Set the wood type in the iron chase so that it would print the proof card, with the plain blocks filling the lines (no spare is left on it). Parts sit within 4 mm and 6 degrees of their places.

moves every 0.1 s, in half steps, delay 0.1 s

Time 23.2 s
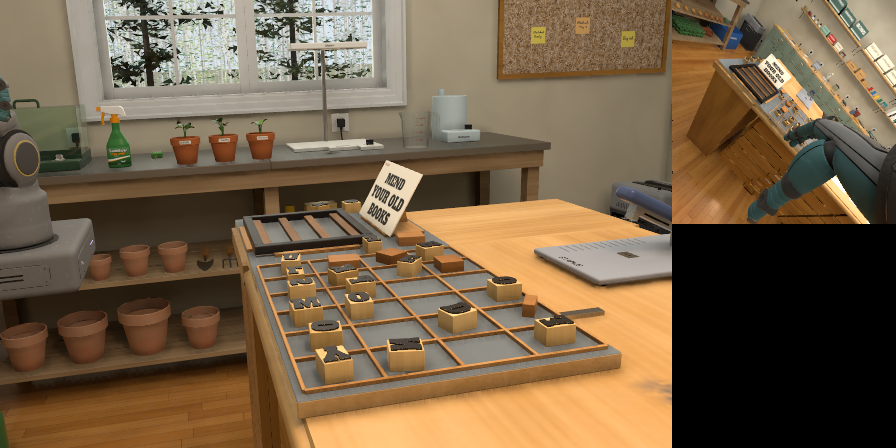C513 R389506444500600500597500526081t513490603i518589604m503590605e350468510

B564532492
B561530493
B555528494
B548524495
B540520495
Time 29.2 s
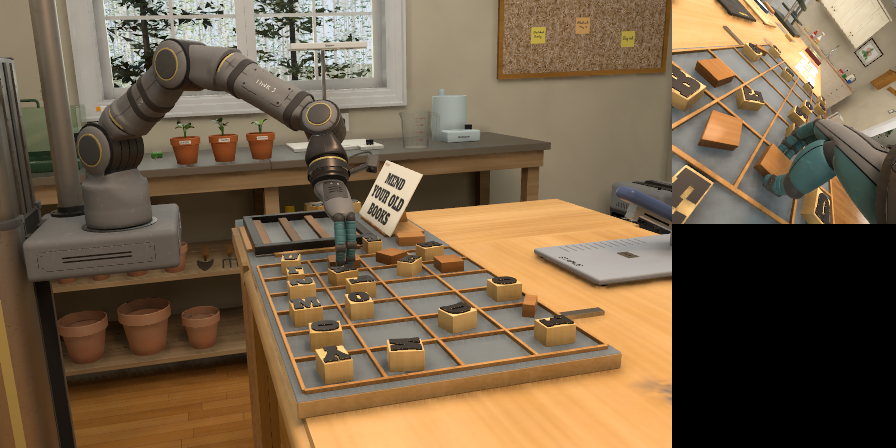C513 R499564470500600500510500401030t513519604i518561605m503562605e431491536

Rt501512498
hold
R500492500m500496499
R500478500
R500458500
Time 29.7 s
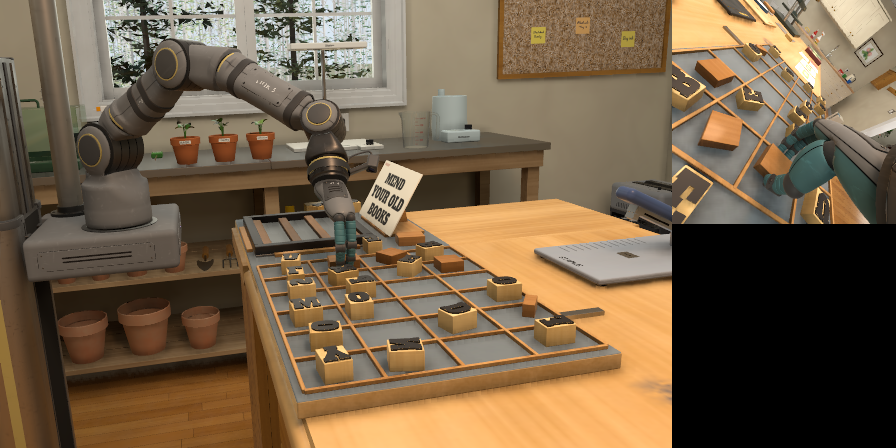C513 R499564470500600500510500401030t513518604i518560605m503561605e431491536

R500438500
R500432503500502500500
R499438510500506500500
R497454527503516500500
R494474553503530500500e501488523
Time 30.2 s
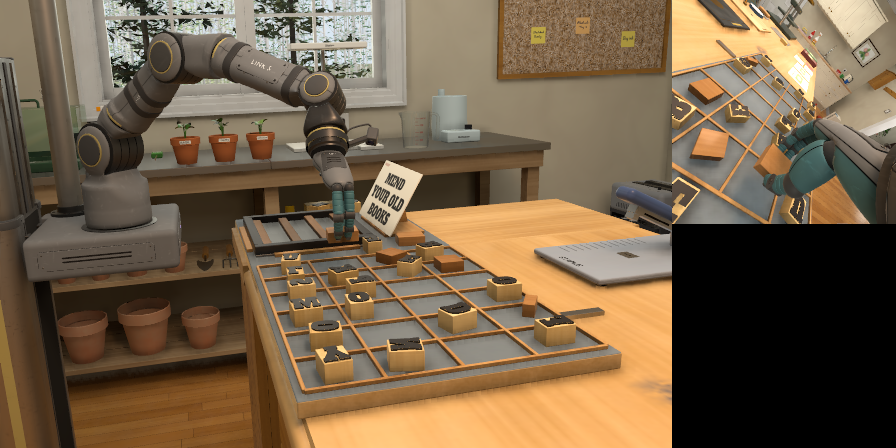C513 R499552471500600500509500400030t513518604i518560605m503561605e429488537

R490488584504546501500e507490534
R486496611506562500500
R485498629506572500500
R483500638507578498500
R482500642507580498500
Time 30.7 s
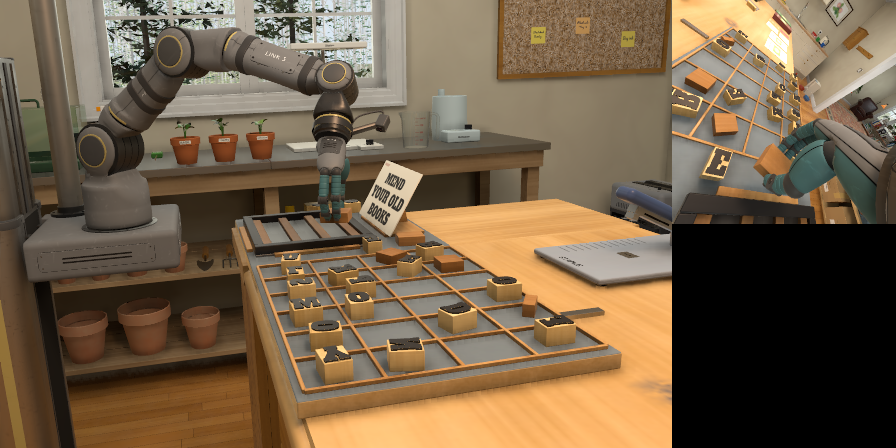C513 R496550490502600503472503404030t513518604i518560605m503561605e430486544

R480500643507582498500
R480498643507582498500
R480500643506582497500
R480502641506580497500
R481508639506578497500
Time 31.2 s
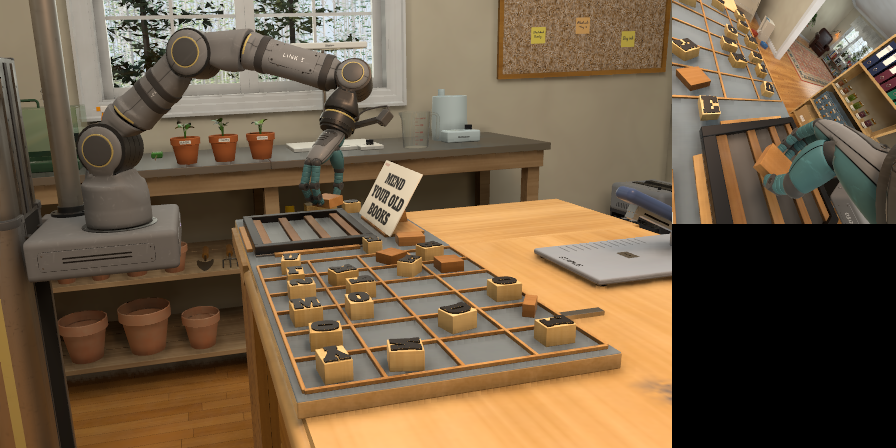C513 R492550519507600505424508436030t513518604i518560605m503561605e433486554

R482516626506570497500
R486524605503560497500
R488526574503542497500e500498508
R493524543501526499500
R498516520
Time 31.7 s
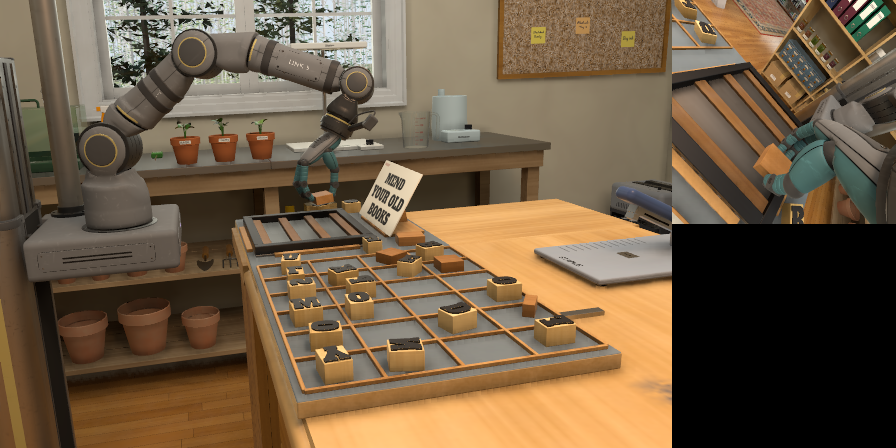C513 R489554542511599503404512475030t513518604i518560605m503561605e433486559

R499510507
hold
hold
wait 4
R503506500503504500500
R504514501504508498500
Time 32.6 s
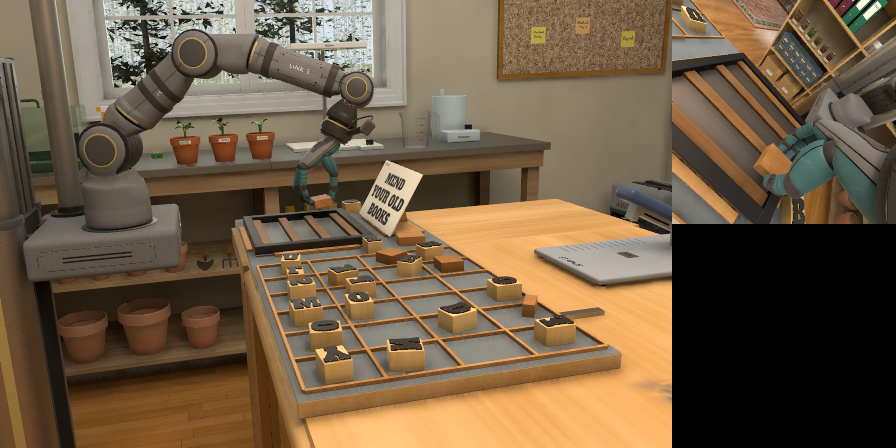C513 R489555543511599503403512477030t513518604i518560605m503561605e433486559

R504524501
R503528500t502513497i499491499
R500526500
R500520500
R497512500
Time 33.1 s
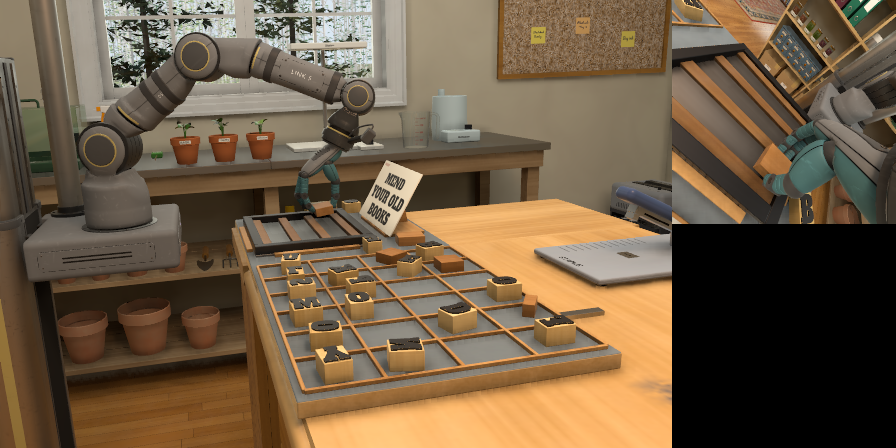C513 R490560544512599504403512480030t513519604i518560605m503561605e435488559

R496508499499500501500
R497506500499500507500
R500506503496500513500
R504504504496500519500
R506504505496500519500
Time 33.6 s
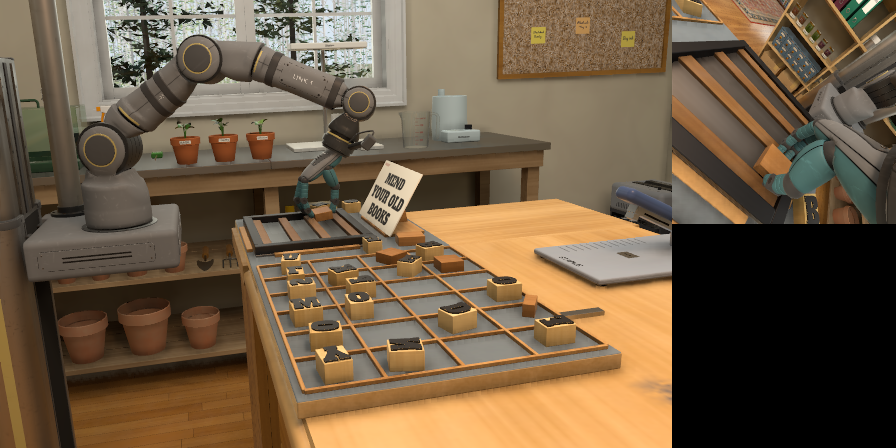C513 R489562544508600503402508480030t513518604i518560606m503561605e437491559

R504504504498500514500
hold
hold
hold
Rt501510498i499493498m500497499
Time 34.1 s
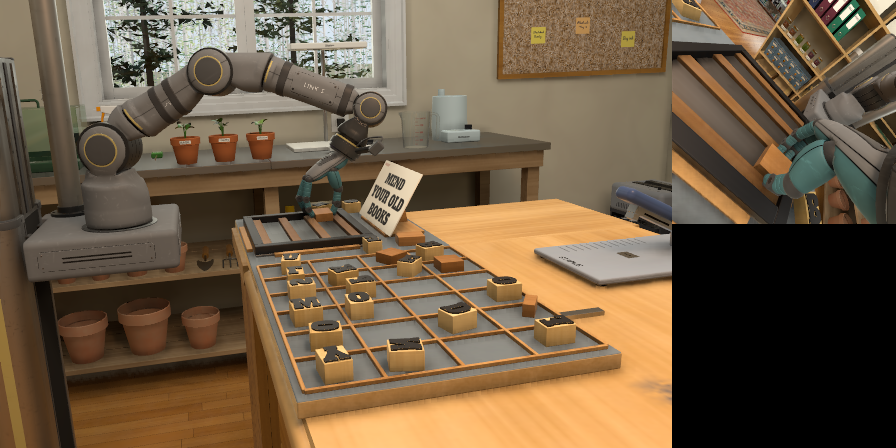C513 R489562544500600501402500480030t513519604i518560606m503561605e440495560

Rt500503500i500498500m500499500
Rt500499500i500501500m500501500
Rt500499500i500502500m500502500
Rt500499500i500502500m500502500
Rt500498500i500503500m500503500
Ri500503500m500502500
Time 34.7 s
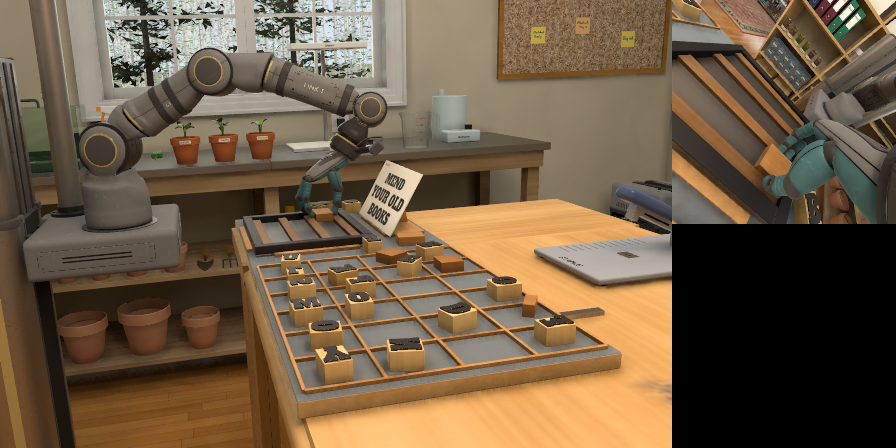C513 R490562544500600501402500480034t513516604i518561605m503563605e440495560

Ri500504500m500501500
hold
hold
R501498499i500503501
R501490499
R500480500
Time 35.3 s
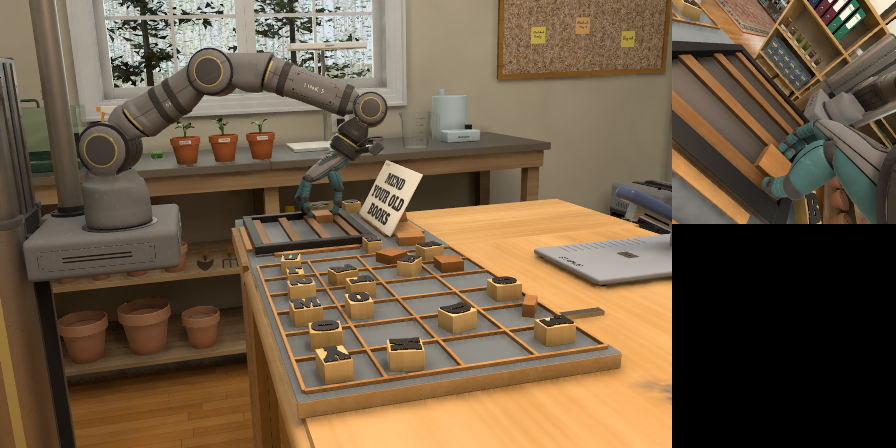C513 R490562545500600501402500480038t513515604i518565606m503565605e440495560

R500464500i500501500
R500454500i500499499
R500454500i500498499
R499462504500498500500t500499500
R498476520500490500500
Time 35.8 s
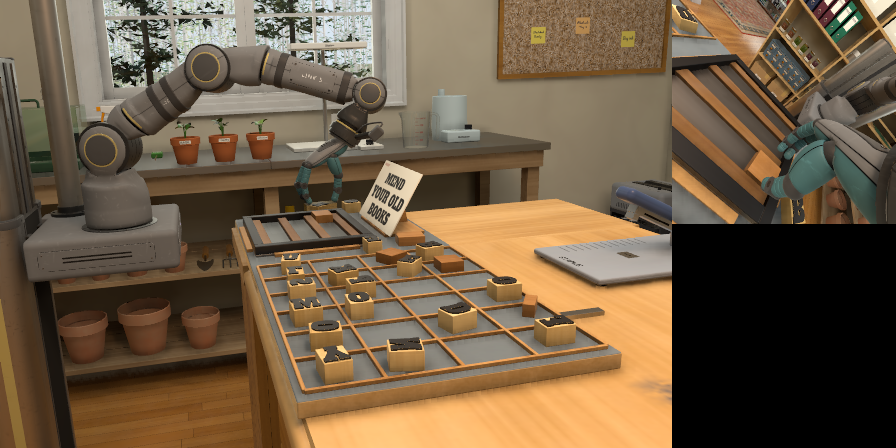C513 R490555545500600501402501480038t513515604i518565605m503565605e439493560

R494488541500478500500
R488496574500458500500
R485500601499442501500
R488498618499428501500
R495500619500422500500
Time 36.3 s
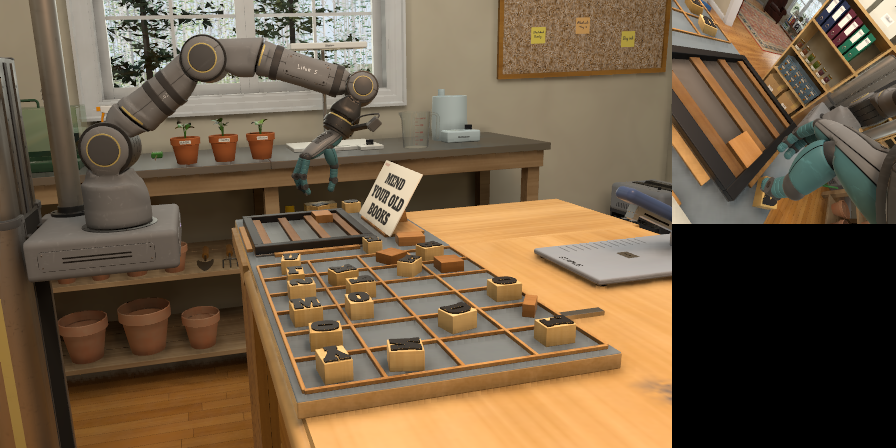C513 R488553557500600501410500457038t513514604i518565605m503565605e435488565

R509498607500418500500
R524500588500418500500e487496537
R544500564500416500500
R561500541500418500500
R581500516501416499500
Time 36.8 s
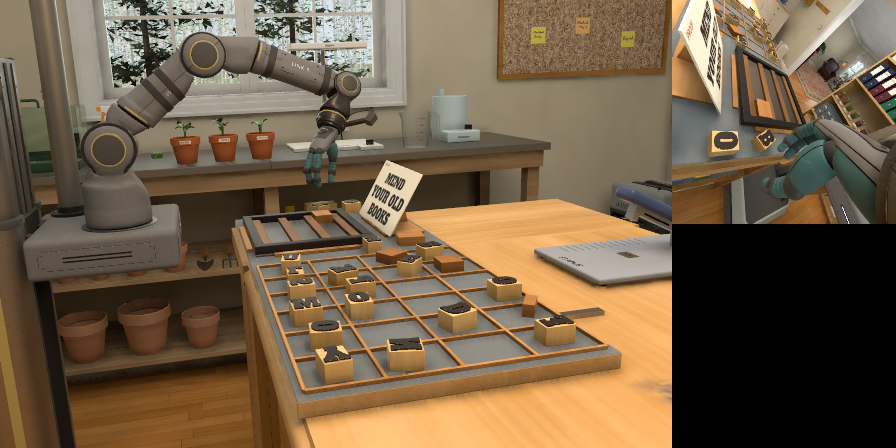C513 R493553577499600500454500411038t513514604i518565605m503565605e432486576

R596502494500418497500
R611520473500418497500
R616534458499422499500
R606536454499434499500
R588522459500448497500
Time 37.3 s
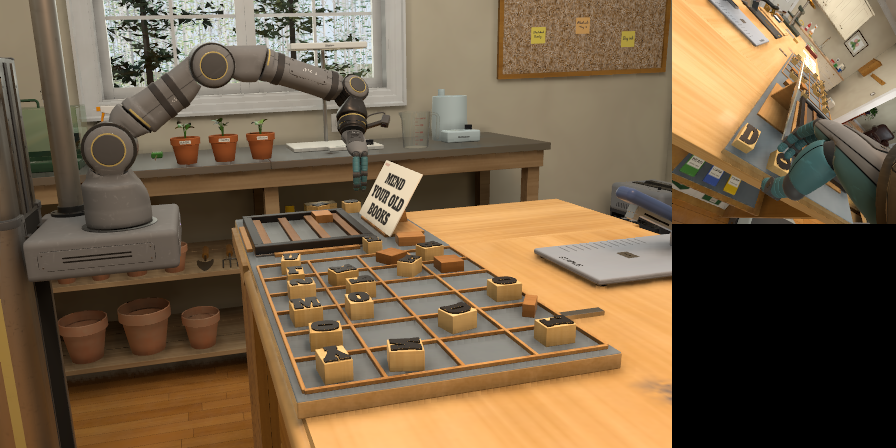C513 R512556574499600500505500400038t513514604i518565605m503565605e435491576

R557508471501466499500
R533502482501482499500
hold
hold
hold
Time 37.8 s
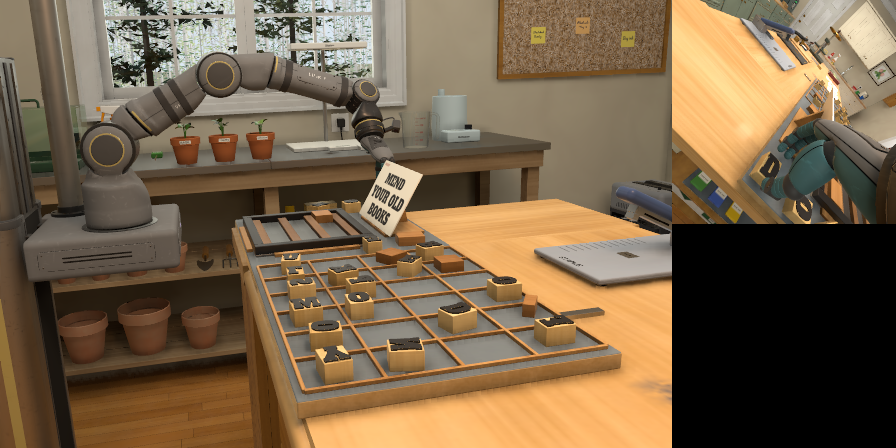C513 R522558570500600500525500403038t513514604i518565605m503565605e439496574

hold
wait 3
R500510497500498500500t500498500i500502500m500502500
R500518497500496500500
R501528496
R500528497
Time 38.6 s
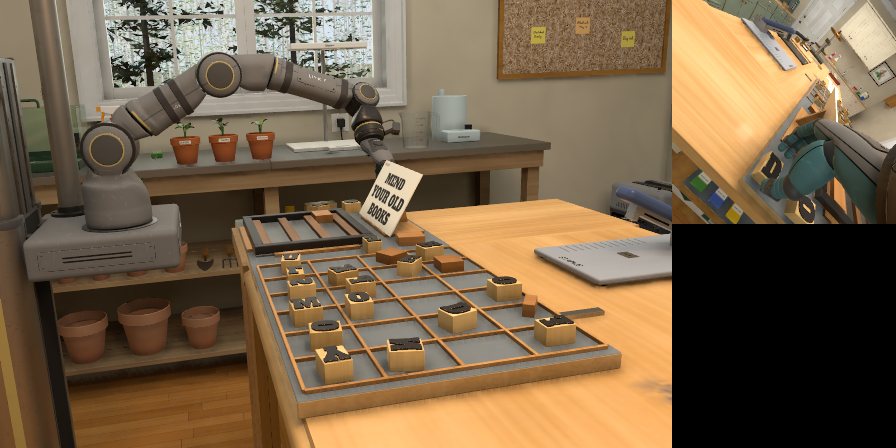C513 R522560570500600500526500403041t513513604i518566605m503566605e439495574

R500520497
hold
hold
R500500500
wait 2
Rt500505500i500495500m500495500
hold
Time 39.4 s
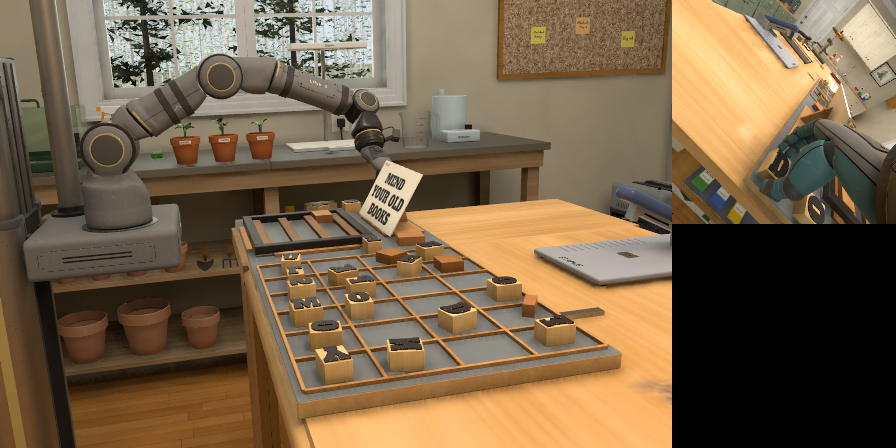C513 R522563570500600500526500403042t513512604i518567605m503566605e439496574

Rt500505500i500495500m500495500
Rt500505500i500495500m500495500
Rt500502500i500499500m500499500
Rt500507498i500496499m500499499
Rt501513497i500493498m500497499
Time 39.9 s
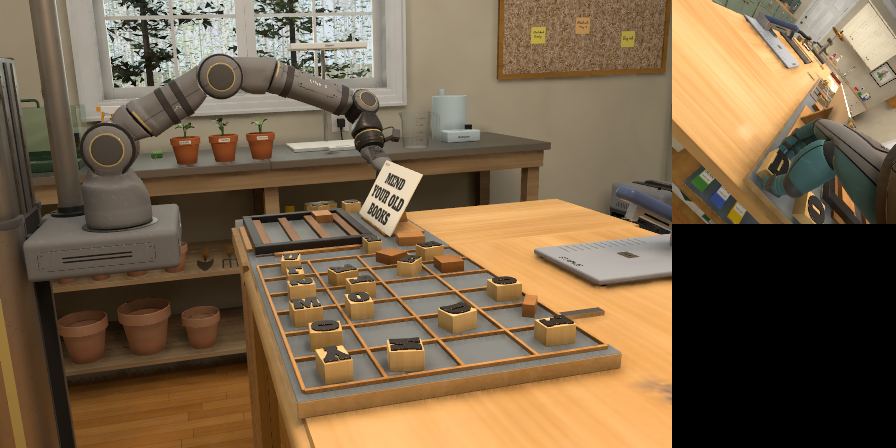C513 R522563570500600500526500403032t513517605i518561605m503561605e439496574

Rt501513497
Rt501513498i500492499m500495499
hold
hold
Rt501512497i499491498
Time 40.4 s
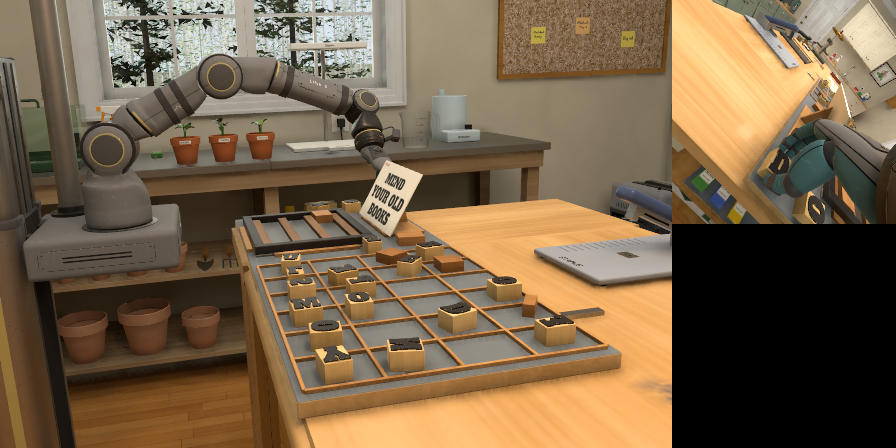C513 R522563570500600500526500403030t513519604i518561605m503561605e439496574

R499492499
R499478499
R501470499
R501472499
R499482501500502500500
R489490506500504500500
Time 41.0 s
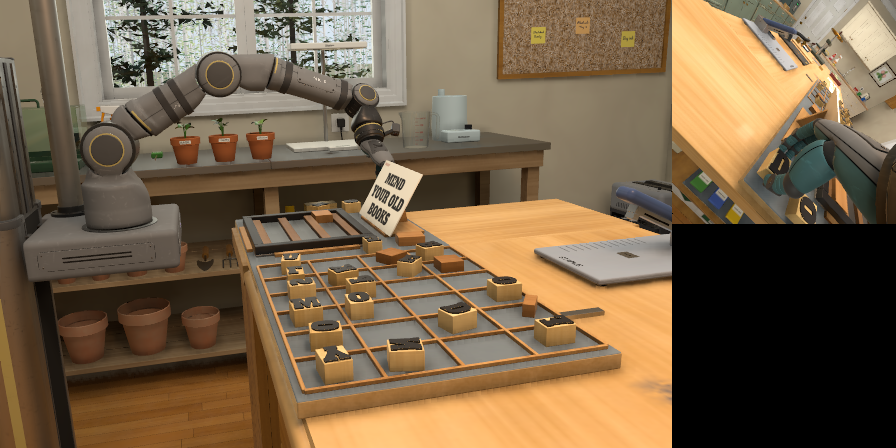C513 R522559569500600500526500403030t513518604i517560605m503561605e439495574

R469478521500512500500
R443450540501524501500
R413436561503540500500
R386448577504554501500e454452520
R371472579504562501500e455454515
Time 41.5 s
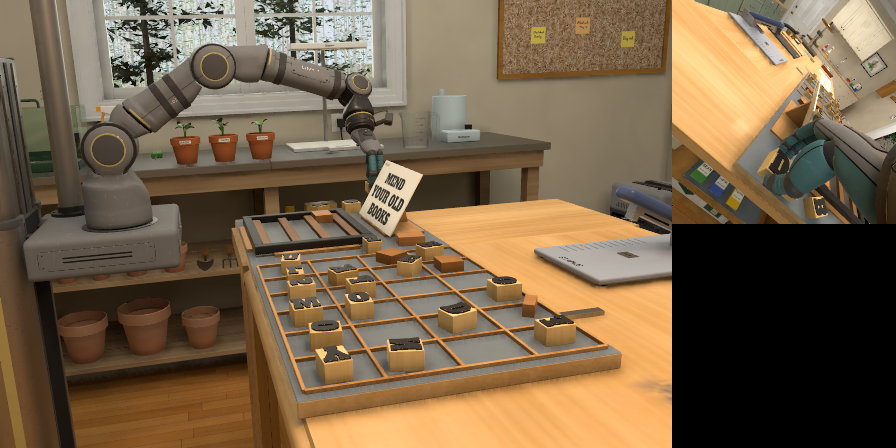C513 R512551576500600501511501401030t513518604i517560605m503561605e433488577

R369488572504566501500
R376494556506568500500
R388498534506568500500
R401500509506570500500
R417500483506570500500
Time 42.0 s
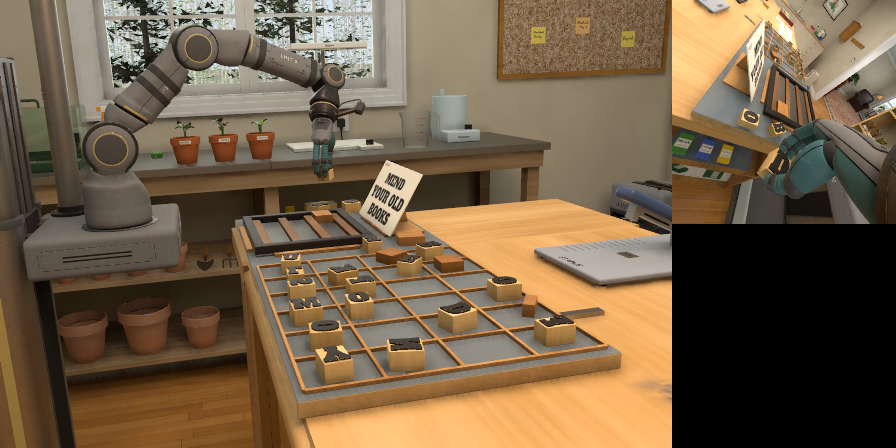C513 R487549589503600504465505406030t513518604i517560605m503561605e424480578

R434500457506570500500
R450498428504568498500
R465500401504568498500
R478500378503568497500
R492502360503568497500
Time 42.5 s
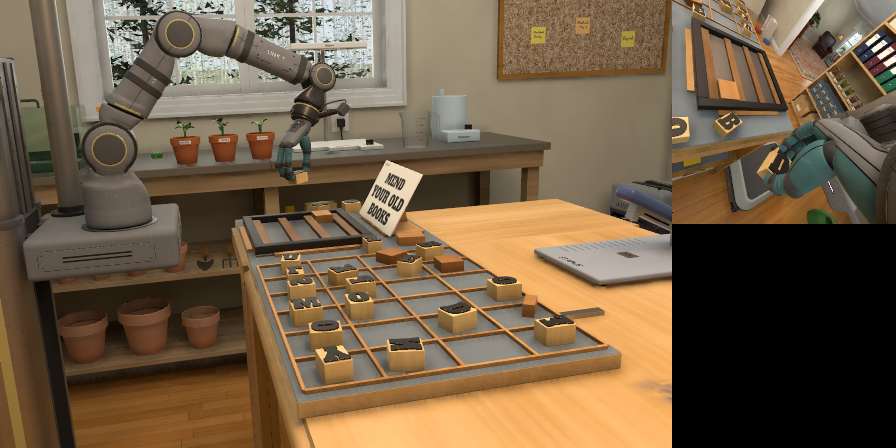C513 R475549577507600505425509434030t513518604i517560605m503561605e419474571

R501508347503566497500
R507514350503558497500
R507522370500548497500
R507524405500534497500
R505522445499520499500
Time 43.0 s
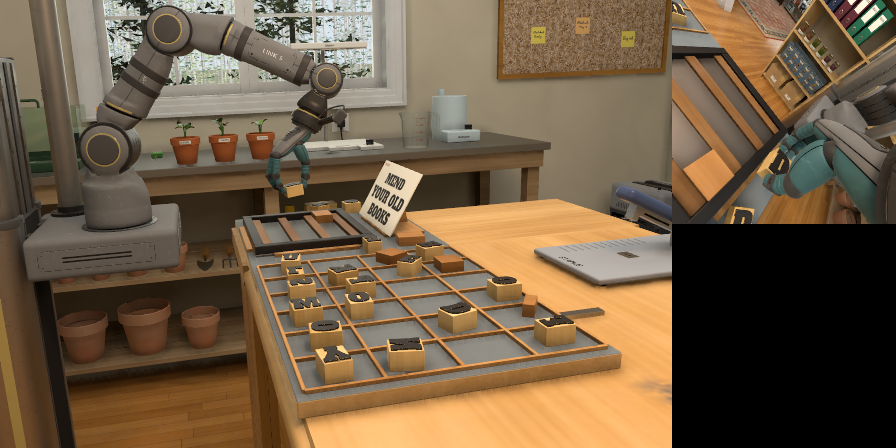C513 R476552548511599503405511471030t513519604i517560605m503561605e422476562

R503516473
hold
hold
hold
hold
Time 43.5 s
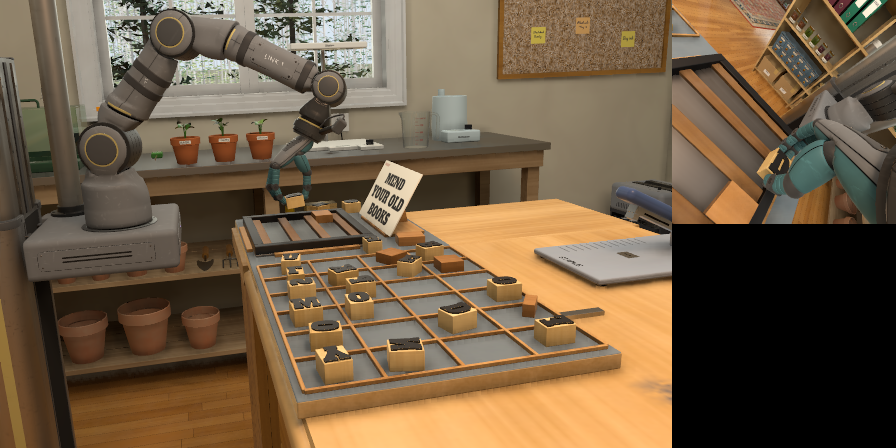C513 R476554543512599502403512477030t513519604i517560605m503561605e424477561

hold
R500500500
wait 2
R501506501
R503514503500500497500
R503524503t500512497
R501528501
R500526500
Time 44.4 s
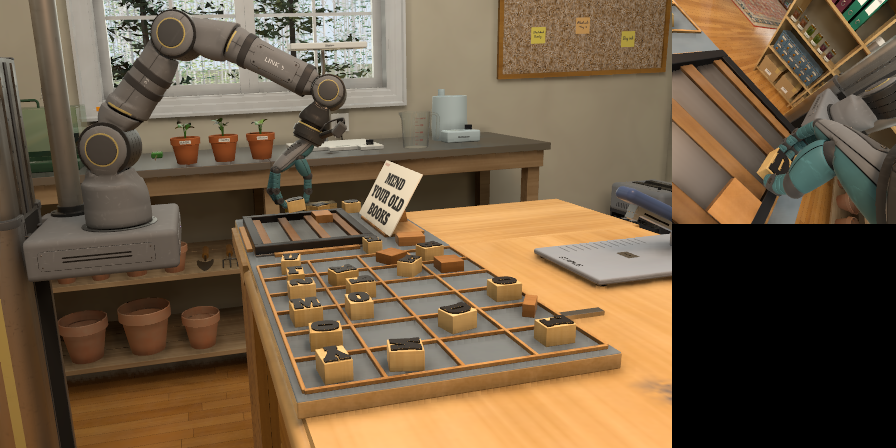C513 R476558543513599502404513477030t512518604i517560605m503561605e424477561

R500520500
R497512500
R497508500499500501500
R499506501499500507500e510510493
R501508501496500513500
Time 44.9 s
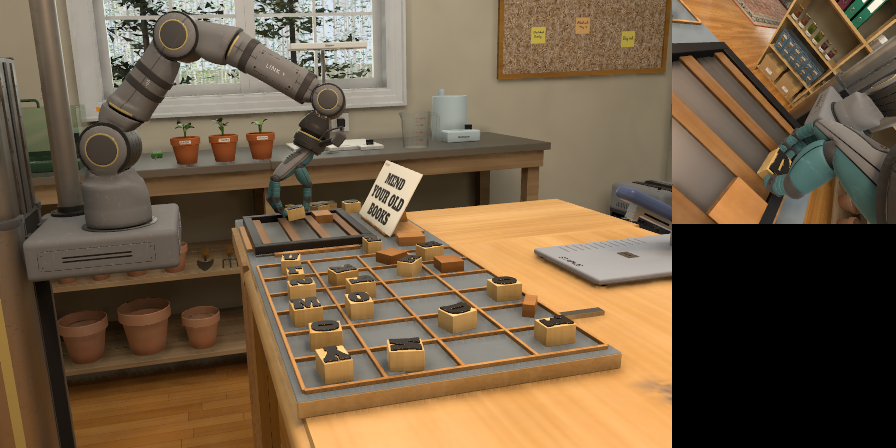C513 R476561543512599502404513477030t512518604i517560605m503561605e425478561

R504508504496500519500
R506508505496500519500
R506506505498500514500
hold
R501500501
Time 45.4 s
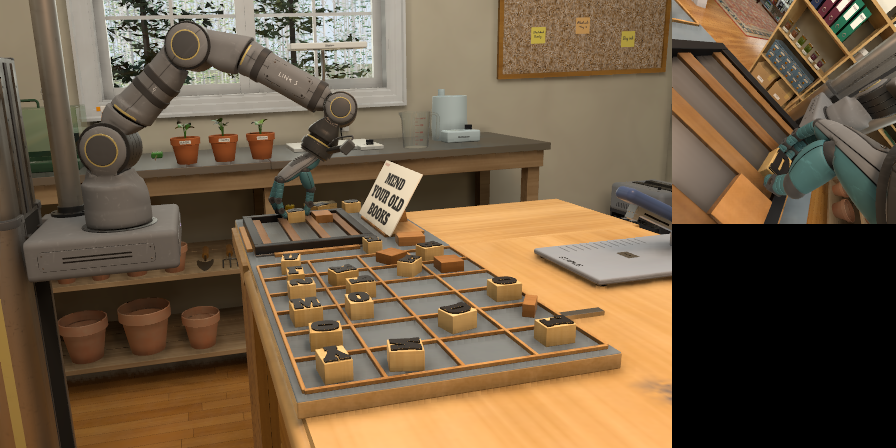C513 R476562544501600500403501477030t512519604i518560605m503561605e430483561

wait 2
Rt500506499i500496499m500498499
Rt500501500i500500501m500499500
Rt500499500i500501500m500501500
Rt500498500i500502500m500502500
Rt500498500m500503500
Rt500498500i500502500
Rm500502500
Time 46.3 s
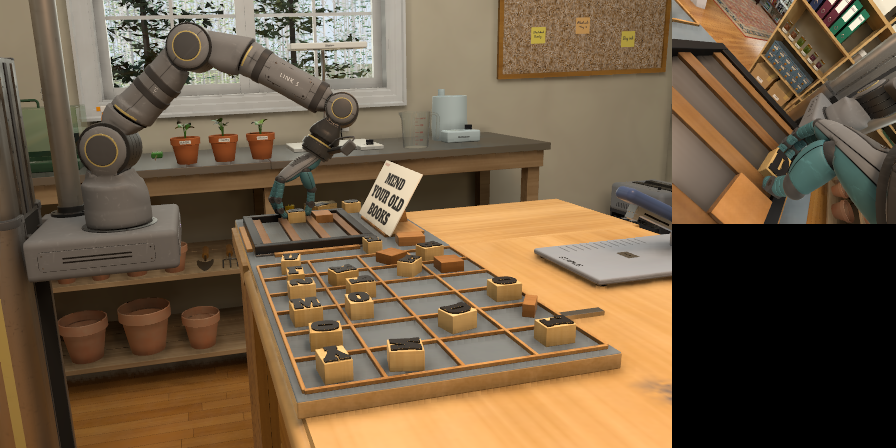C513 R477562544501600500403501477035t512516604i518563605m503563605e430483561

Rm500502500
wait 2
R500494500
R500484500
R501470499
R503456494500498500500m500499500
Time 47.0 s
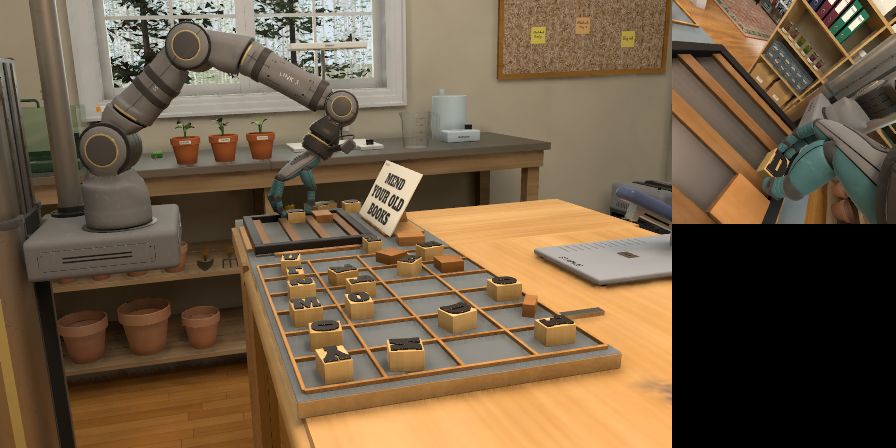C513 R477560544501600500403501477037t512515604i518564605m503565605e430482561

R509452484499488501500
R520454467500472500500t500499500i500501500
R534468444500452500500
R547482418500430500500
R559494399500414500500
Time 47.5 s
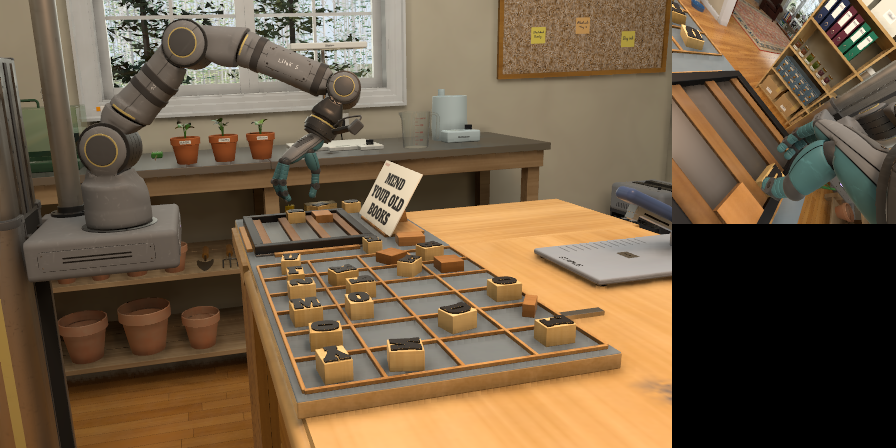C513 R481552536501600500411501455038t512514604i518564605m503564605e429482560

R567498388499404501500
R569498383500398500500
R569500381499396499500
R569498381499396499500
R570500382499398499500
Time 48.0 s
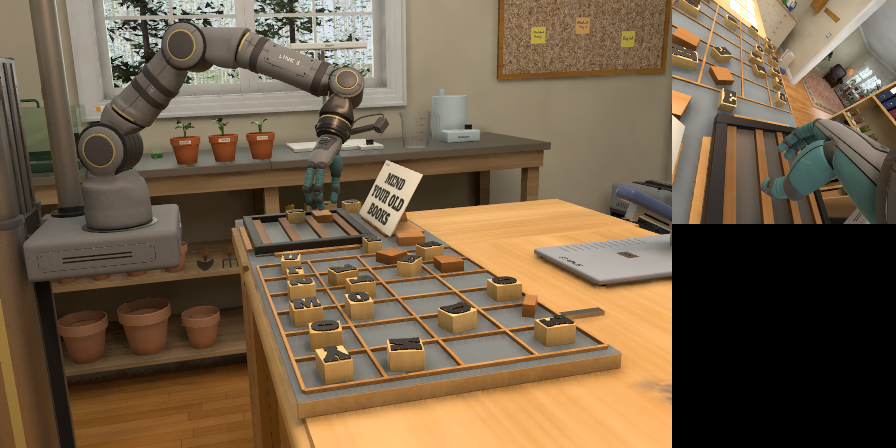C513 R495552513500600501461501408038t512514604i518565605m503564605e430483555

R570500382499398499500
R570500382499398499500
R570502382499398499500e492520421
R569508383499400499500
R562518393500410497500
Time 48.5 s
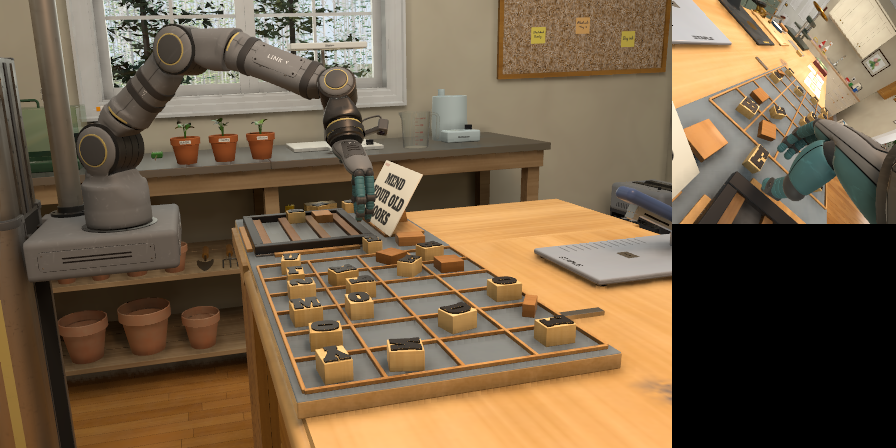C513 R510552489499600501532501405038t512514604i518565605m503564605e429486542

R551526411498424496500
R535528437498446496500
R522526463498468496500
R511520483500484497500
hold
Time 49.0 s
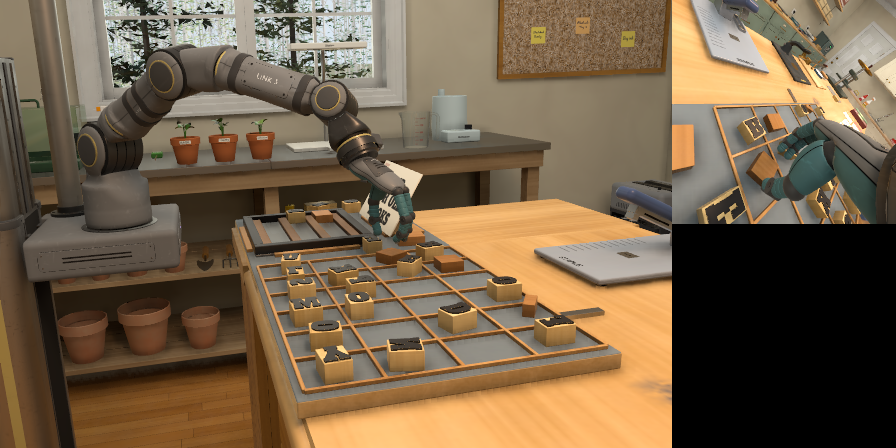C513 R517557476500600500564500423038t512514604i518565605m503564605e430494530

hold
hold
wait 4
R501510501t500498500i500502500m500502500
R503522503
R503532503m500502500
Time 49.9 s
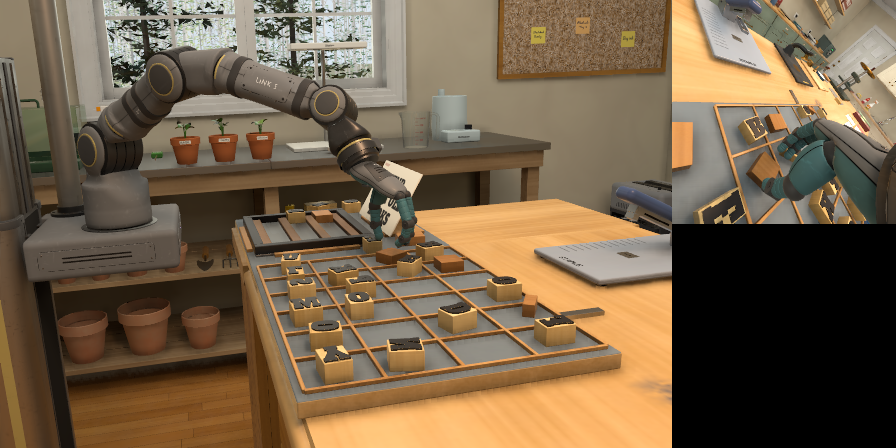C513 R517558476500600500565500424038t512514604i518565605m503564605e430495529

R503534503
R501524501
hold
hold
hold
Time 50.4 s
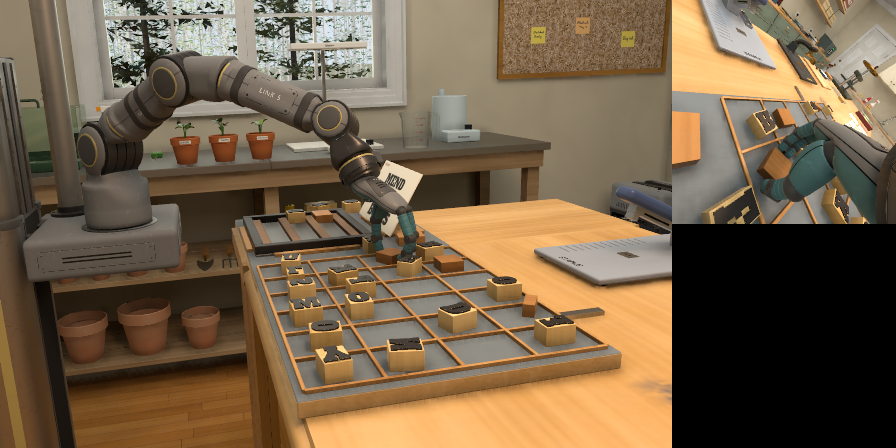C513 R518564476500600500565500424042t512512604i518566605m503566605e431497529

Rt500503500i500497500m500498500
Rt500506500i500495500m500495500
Ri500495500
Ri500495500m500495500
Rt501500500i500499500m501500500
Rt501504499i500497499m500499499
Rt501510498i500494498m500498499
